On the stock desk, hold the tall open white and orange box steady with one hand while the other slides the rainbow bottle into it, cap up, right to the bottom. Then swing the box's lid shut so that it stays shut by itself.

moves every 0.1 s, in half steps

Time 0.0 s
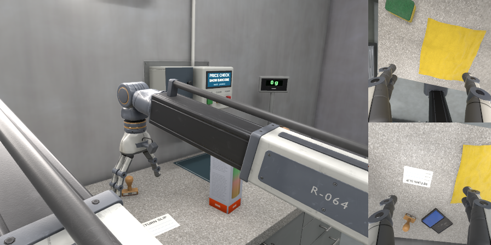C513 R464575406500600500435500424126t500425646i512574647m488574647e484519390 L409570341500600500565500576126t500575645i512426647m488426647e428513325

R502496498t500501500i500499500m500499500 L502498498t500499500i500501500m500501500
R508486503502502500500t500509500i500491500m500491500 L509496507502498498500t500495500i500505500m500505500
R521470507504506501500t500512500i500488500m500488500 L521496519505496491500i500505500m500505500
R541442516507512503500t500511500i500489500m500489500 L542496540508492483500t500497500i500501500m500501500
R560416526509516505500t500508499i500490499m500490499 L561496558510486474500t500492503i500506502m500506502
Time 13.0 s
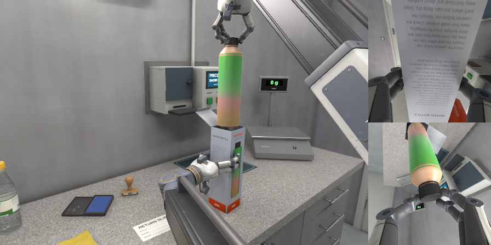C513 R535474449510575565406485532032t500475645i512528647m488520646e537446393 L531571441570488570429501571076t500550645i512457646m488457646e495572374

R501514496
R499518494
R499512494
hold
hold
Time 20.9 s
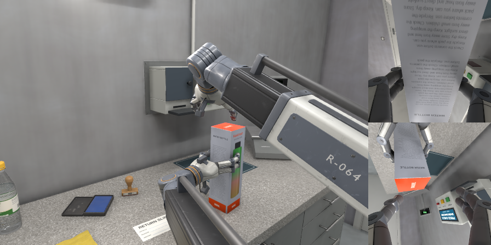C513 R521531438520561576411480540105t500438645i512560647m488560647e524503373 L531571441570488570429501571076t500550645i512457646m488457646e495572374

R498480484
hold
R500496498
hold
hold
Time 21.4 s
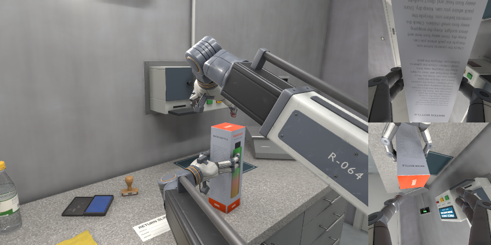C513 R521527436520561576411480540105t500438645i512560647m488560647e523501372 L531571441570488570429501571076t500550645i512457646m488457646e495572374

hold
R501494492 Lt500494501i500505500m500505500
R498490486 Lt500499500i500500501m500500501
R495484479 Lt500501500i500498500m500498500
R494480471 L499496496t500502500i500497500m500497500
R493478465 L492496489t500504500i500497500m500497500
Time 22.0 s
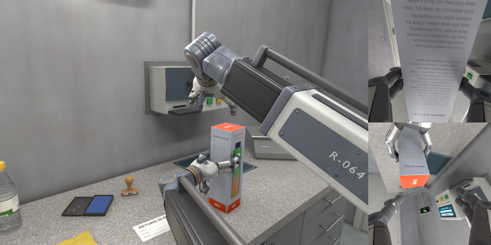C513 R520526433520561576411480540105t500438645i512560647m488560647e523499369 L531571441570488570429501571080t500552645i512455647m488455647e495572374

R493478465 L483496480t500507500i500491500m500491500
R493478465 L469498468t500514500i500484500m500484500
R493478469 L459498455t500517500i500480500m500480500
R494484475 L452498446i500483500m500483500
R495488482 L448498445i500490499m500490499
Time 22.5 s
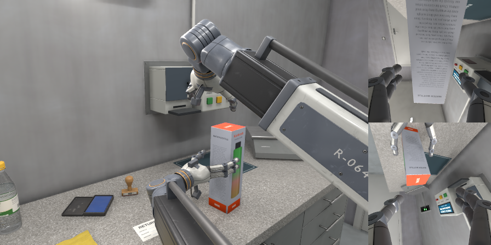C513 R518521424520561576411480540105t500438645i512560647m488560647e521496363 L523571433570488570429501571119t500570646i512433647m488433647e488572366

R499492490 L448498447
L452498450
L464496461
L478496475
R502498498 L490496487
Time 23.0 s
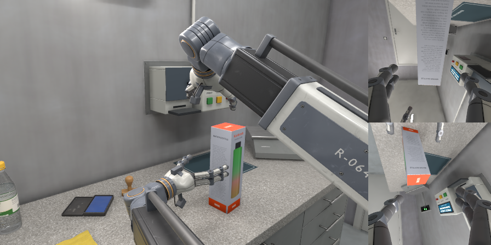C513 R517520423520561576411480540105t500438645i512560647m488560647e521495362 L512571422570488570429501571125t500572646i512430646m488430646e480572356

L497498494
hold
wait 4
L502496500
hold
hold
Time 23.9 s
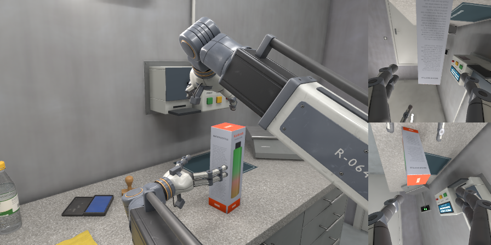C513 R517520423520561576411480540105t500438645i512560647m488560647e521495362 L512571422570488570429501571125t500572646i512430646m488430646e479572356

L502498498
hold
hold
hold
hold
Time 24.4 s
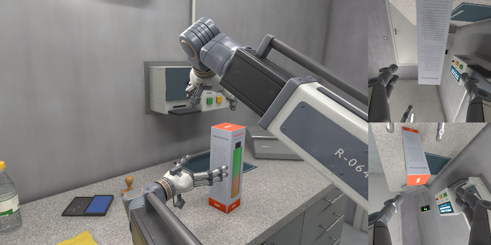C513 R517520423520561576411480540105t500438645i512560647m488560647e521495362 L512571422570488570429501571125t500572646i512430646m488430646e479572356

hold
hold
hold
hold
hold
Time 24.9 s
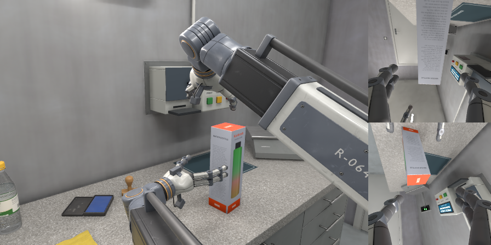C513 R517520423520561576411480540105t500438645i512560647m488560647e521495362 L512571422570488570429501571125t500572646i512430646m488430646e479572356

done
